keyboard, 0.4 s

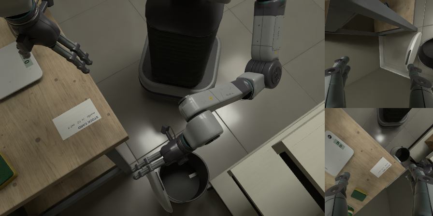R -250 536 325, 0 100 0, 98 0 -20, 126, tips 0 -75 146, 12 74 147, -12 74 147. L -30 850 121, -61 72 -32, 65 69 31, 126, tips 0 75 146, 12 -74 147, -12 -74 147. Camera 1654, 0 94 35, 100 0 0

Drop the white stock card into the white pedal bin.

L> a45 r73 w40 i1 e2 l1
